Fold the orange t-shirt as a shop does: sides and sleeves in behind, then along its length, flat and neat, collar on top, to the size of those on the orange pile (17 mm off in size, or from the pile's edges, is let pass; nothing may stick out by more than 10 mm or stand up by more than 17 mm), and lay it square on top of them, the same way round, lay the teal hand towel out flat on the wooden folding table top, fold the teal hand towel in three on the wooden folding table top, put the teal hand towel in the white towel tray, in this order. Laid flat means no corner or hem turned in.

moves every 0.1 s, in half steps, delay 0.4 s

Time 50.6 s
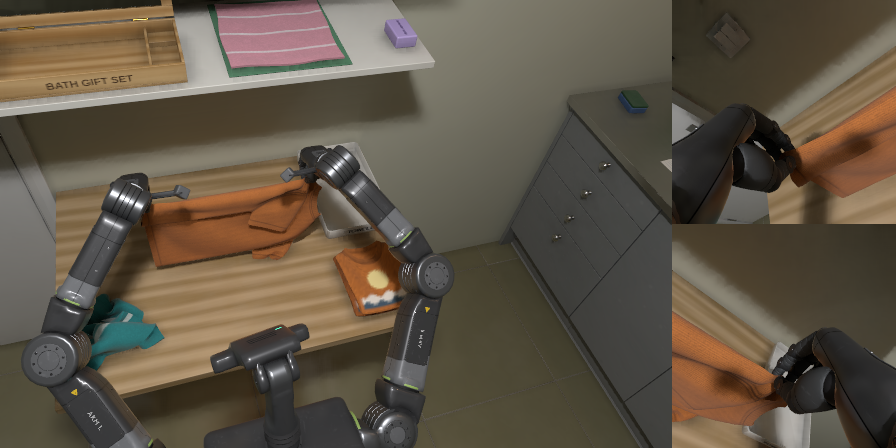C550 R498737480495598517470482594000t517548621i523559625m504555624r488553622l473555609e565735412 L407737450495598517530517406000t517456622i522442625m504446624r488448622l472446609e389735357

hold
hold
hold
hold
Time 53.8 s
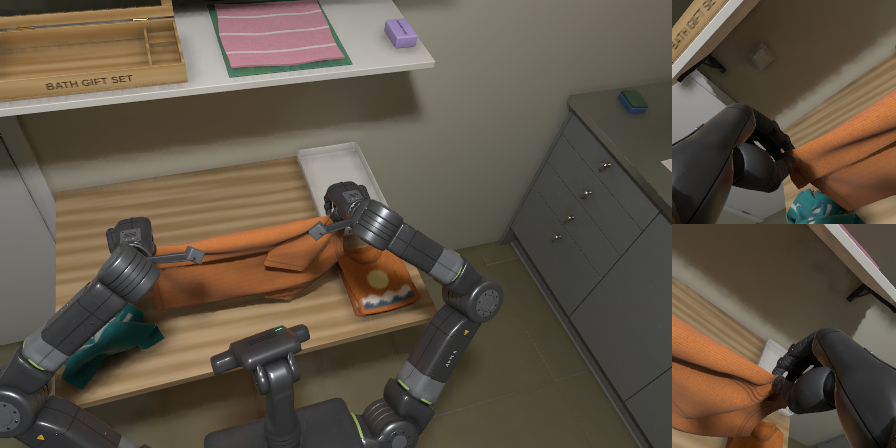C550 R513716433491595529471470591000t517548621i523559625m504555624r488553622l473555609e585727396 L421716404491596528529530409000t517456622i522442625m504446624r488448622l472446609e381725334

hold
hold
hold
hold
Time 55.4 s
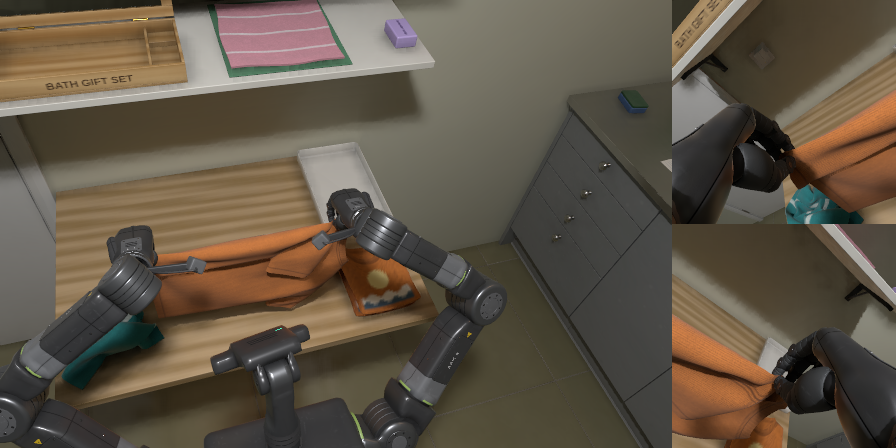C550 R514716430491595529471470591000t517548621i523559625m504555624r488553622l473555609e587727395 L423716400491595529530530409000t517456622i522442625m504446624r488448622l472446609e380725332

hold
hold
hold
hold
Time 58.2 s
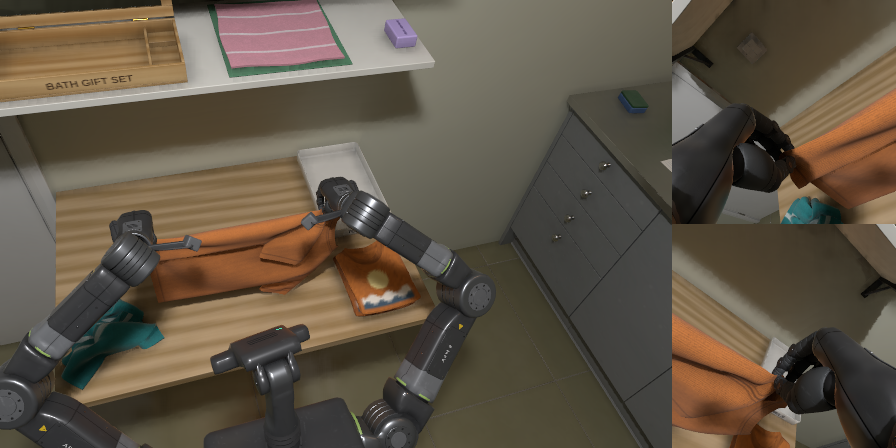C550 R509726447491596525470473592000t517548621i523559625m504555624r488553622l473555609e584732402 L417726417491596525530527408000t517456622i522442625m504446624r488448622l472446609e379730339

R487518542498500498500 L487518542
R488518541498500498500e480504512 L487518542496500499500
R488518541496500499500e478502511 L486520540
R486518540 L488520539498500498500e509508521
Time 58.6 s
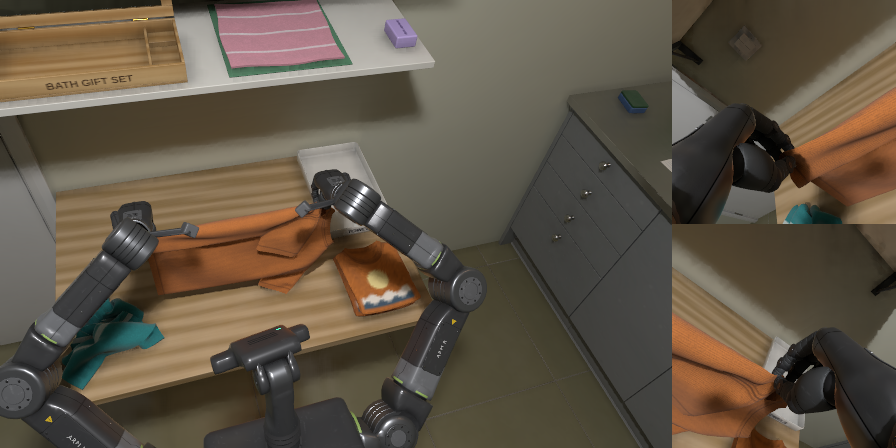C550 R506730456492597522470477592000t517548621i523559625m504555624r488553622l473555609e580734405 L414730426492597522530524408000t517456622i522442625m504446624r488448622l472446609e381732343

R488520537 L488520537e508506517
R489520533500500500500 L487518536498500498500
R490520531498500500500 L488520531
R490518531 L490518531
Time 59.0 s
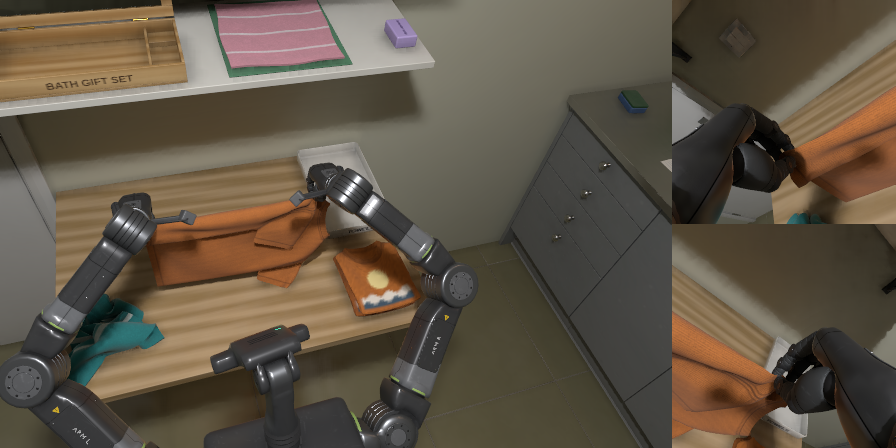C550 R503734464494598520470479593000t517548621i523559625m504555624r488553622l473555609e576734407 L412734435493598519530521407000t517456622i522442625m504446624r488448622l472446609e382734348

R490518529 L492518528500500500500
R491516526500500498500 L491516526
R493516524 L493514522500500500500
R494512522 L492514520498500500500
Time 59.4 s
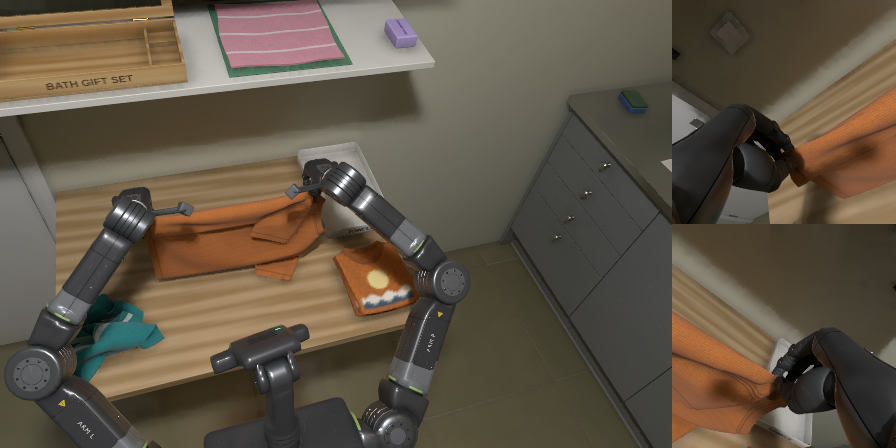C550 R501738471494598518469481593000t517548621i523559625m504555624r488553622l473555609e573736410 L409739442494598518530519406000t517456622i522442625m504446624r488448622l472446609e384735352

R493510516500500500500 L496512517
R496506509 L496506511
hold
hold
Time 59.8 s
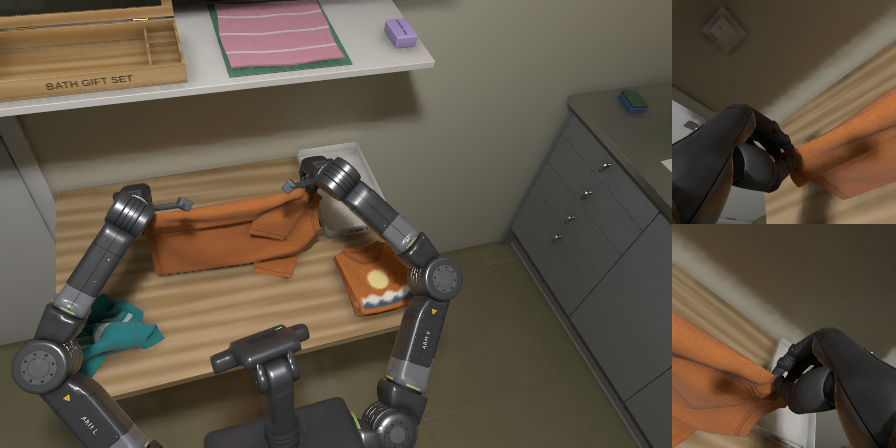C550 R499742477494598517469482593000t517548621i523559625m504555624r488553622l473555609e569738412 L408742447494598517530518406000t517456622i522442625m504446624r488448622l472446609e385737355

hold
hold
hold
hold
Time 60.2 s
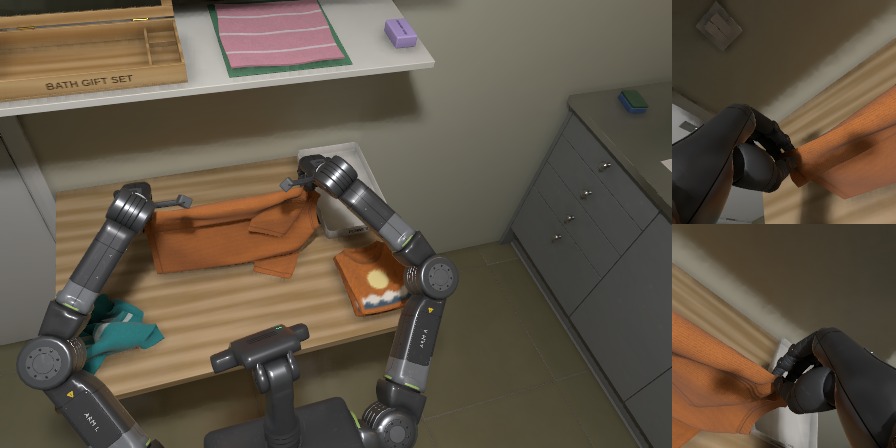C550 R498744480495598517469482593000t517548621i523559625m504555624r488553622l473555609e568738413 L406744450494598516530517406000t517456622i522442625m504446624r488448622l472446609e386738356

hold
hold
hold
hold
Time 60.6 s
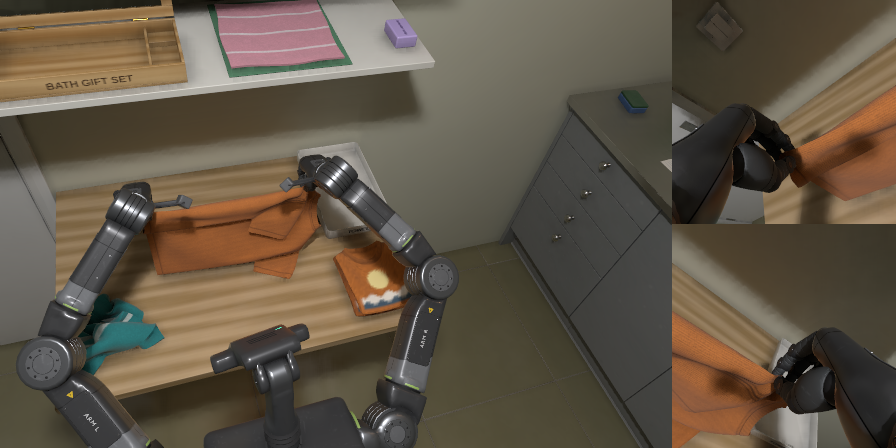C550 R498744480494598517469482593000t517548621i523559625m504555624r488553622l473555609e568738413 L406744450494598516530518406000t517456622i522442625m504446624r488448622l472446609e385738356

hold
R502498498498500500500
hold
hold
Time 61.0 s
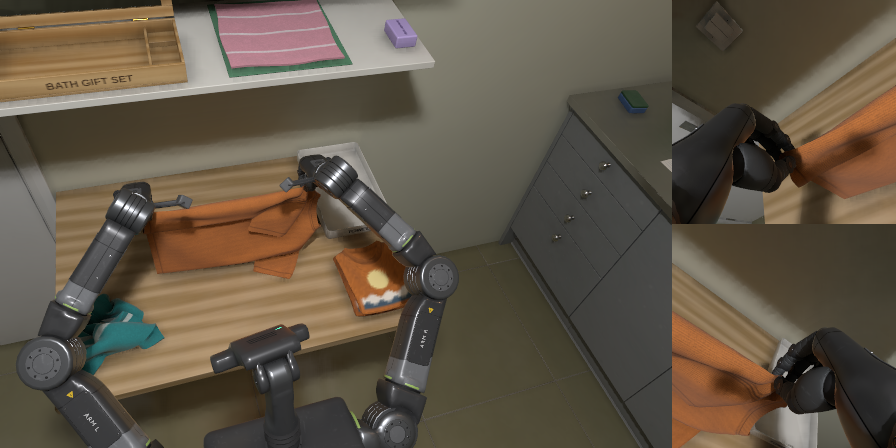C550 R498744480494598517469482593000t517548621i523559625m504555624r488553622l473555609e568738413 L406744450494598516530517406000t517456622i522442625m504446624r488448622l472446609e385738356

hold
hold
R497502507 L499502506
R496506517 L495508515500500498500
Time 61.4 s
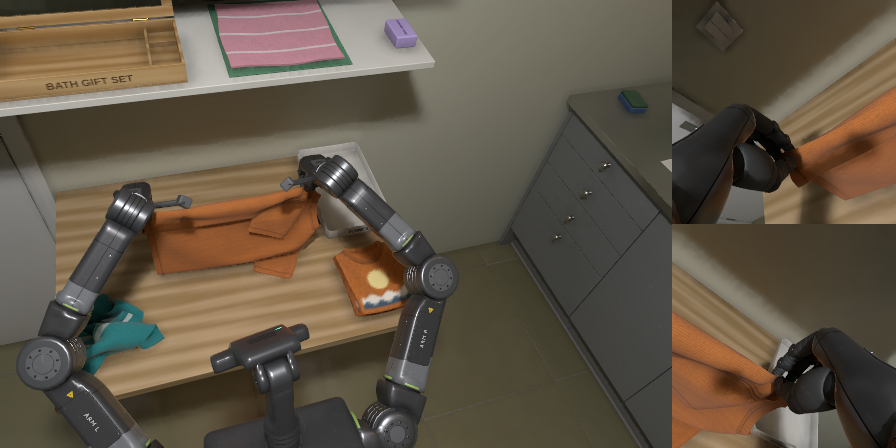C550 R498744480494599516469483594000t517548621i523559625m504555624r488553622l473555609e568738413 L406744450494598516530517406000t517456622i522442625m504446624r488448622l472446609e385738356

R491512526 L491514526498500498500
R490516531498502498500 L490516531
R488518531 L491516533
R489520533 L489520533500500498500
R489522535500500500500 L489524533
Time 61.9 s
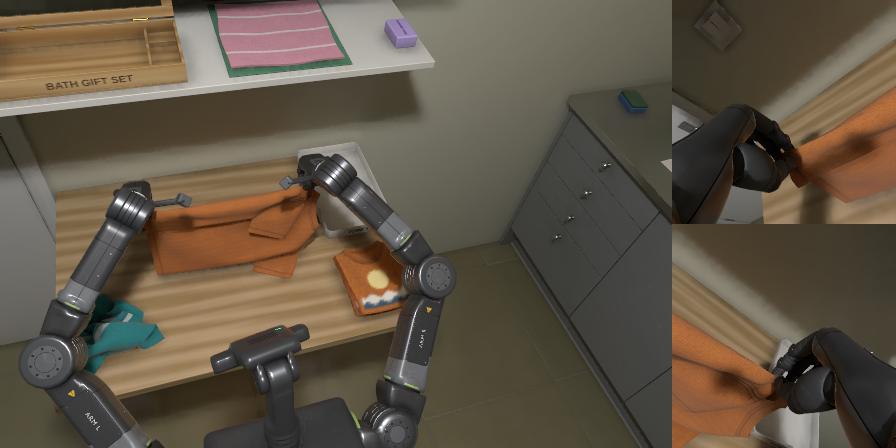C550 R497745482494599516469483594000t517548621i523559625m504555624r488553622l473555609e567739413 L406745452495599516530517406000t517456622i522442625m504446624r488448622l472446609e386739357

R489526535 L489526535e517508523
R489530535498500500500 L489528535500500500500
R489528533 L489528535
R491530533 L488530531500500500500
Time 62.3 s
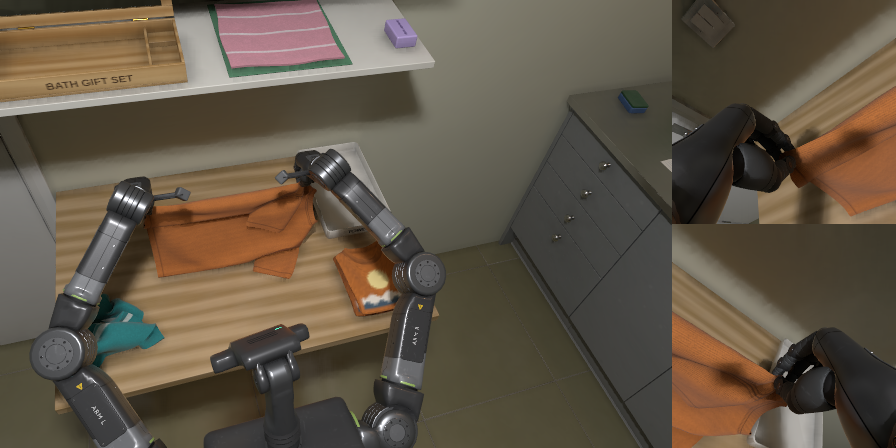C550 R495749489495599515470485594000t517548621i523559625m504555624r488553622l473555609e562740415 L404750459496599515530515406000t517456622i522442625m504446624r488448622l472446609e389741361

R490530531 L490530531
R492530528500500500500 L491528526498500500500
R493526524 L493526524
R494524518 L494524520
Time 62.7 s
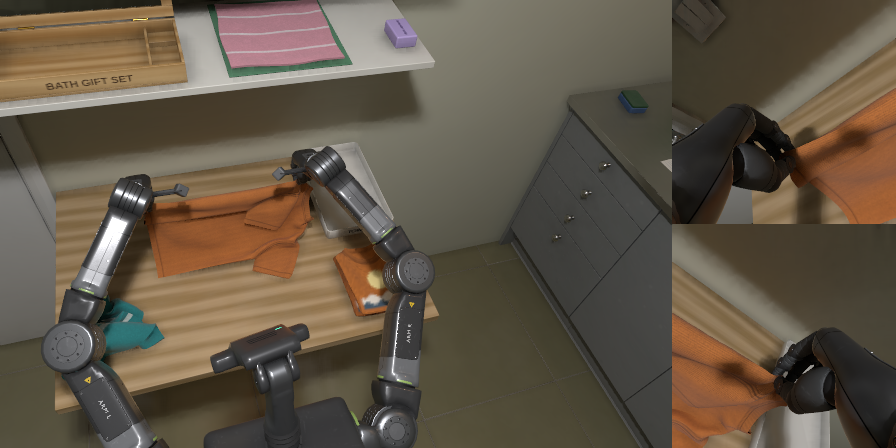C550 R493755496495599513470486594000t517548621i523559625m504555624r488553622l473555609e557743417 L401755466496599514530515406000t517456622i522442625m504446624r488448622l472446609e391742365

R495520513 L495520515
R497510507 L497512507
R500502502
hold
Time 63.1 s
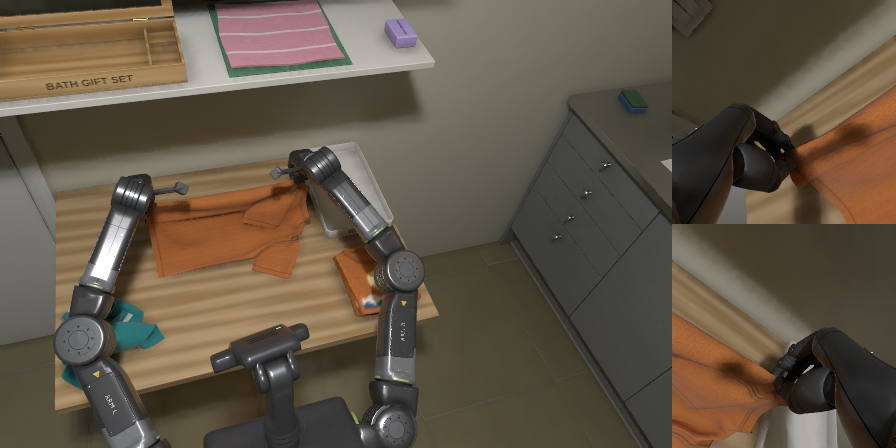C550 R491761502495599513470486594000t517548621i523559625m504555624r488553622l473555609e552746419 L399761472496599513530513406000t517456622i522442625m504446624r488448622l472446609e395746370

hold
hold
hold
hold
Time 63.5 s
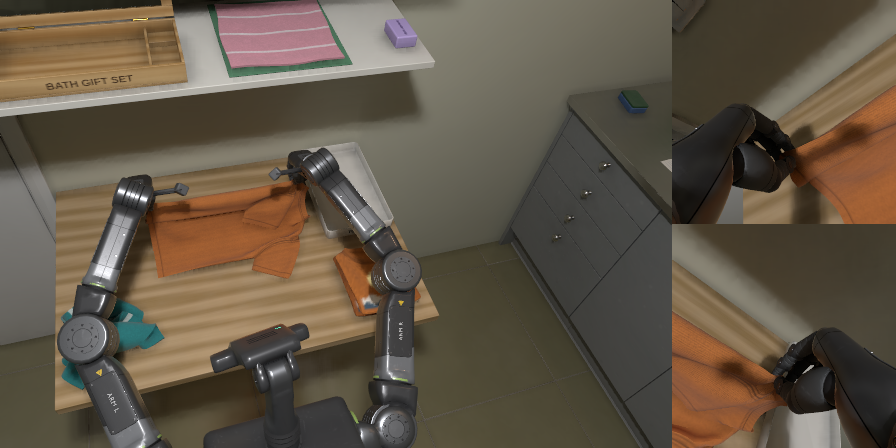C550 R490764503495599513470486594000t517548621i523559625m504555624r488553622l473555609e551747420 L399764474496599513530514406000t517456622i522442625m504446624r488448622l472446609e395747371

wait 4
R502500489 L502498491
R504502483 L504500483
R507504476 L507504474502500502500
R508504472502500500500 L508506472
R509508467 L510510469502500502500
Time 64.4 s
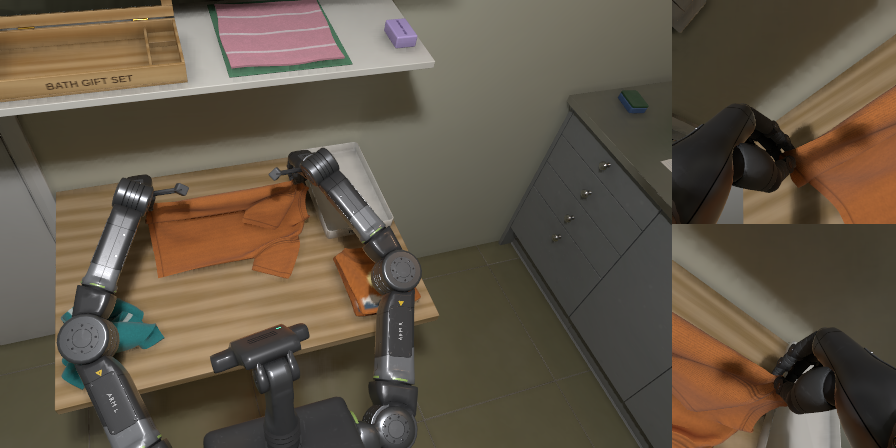C550 R490764503495599513470486594000t517548621i523559625m504555624r488553622l473555609e551747420 L399764474496599513530514406000t517456622i522442625m504446624r488448622l472446609e395747371

R511512467502500500500 L510512469502500500500
R511514467502500502500 L511514467504500499500
R511516467504500501500 L509516467504500501500
R509520467504500501500 L511520467504500501500e472508473
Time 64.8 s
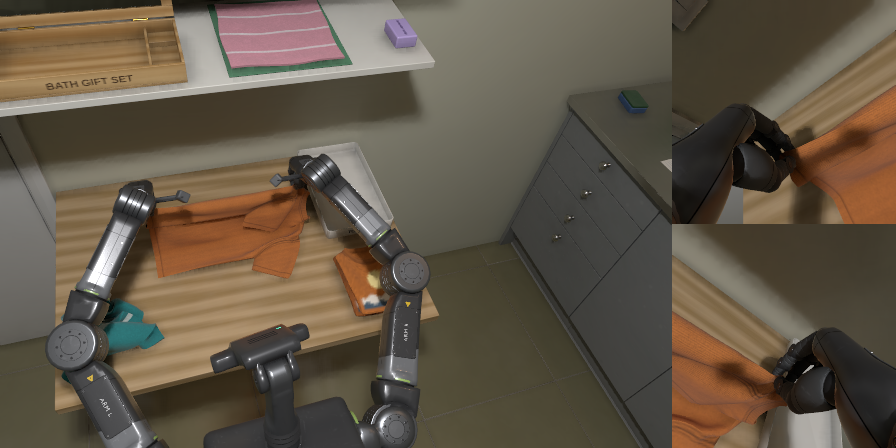C550 R491765500495599514470485594000t517548621i523559625m504555624r488553622l473555609e556748419 L400765470495599514530515406000t517456622i522442625m504446624r488448622l472446609e391748368

R509522467504500501500 L509522467504500501500
R509522467504500501500 L509522467504500501500
R512522469504500501500 L510522469504500501500
R510520471504500501500 L510522471504500501500
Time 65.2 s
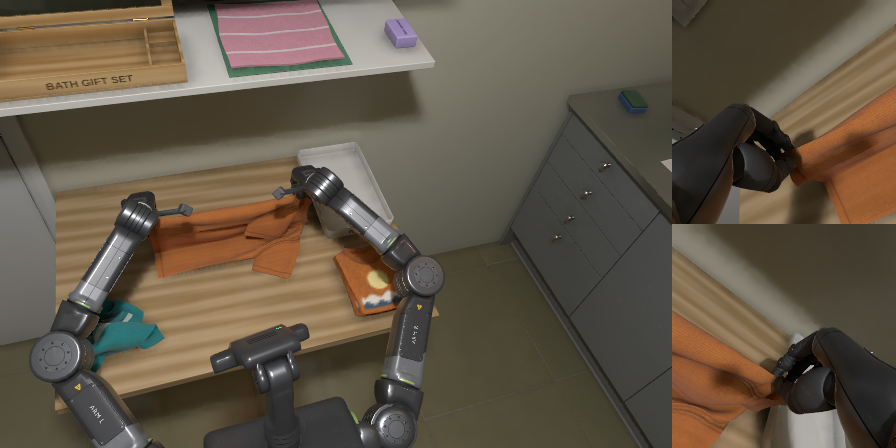C550 R494768493495598517470483594000t517548621i523559625m504555624r488553622l473555609e564749418 L402768464495598517530518406000t517456622i522442625m504446624r488448622l472446609e385750363

R508520472505500503500 L508520472504500501500
R507518474505498503500 L509520474504500501500
R507518476504498501500 L507518476504500501500
R508516480504500501500 L506516480504500501500
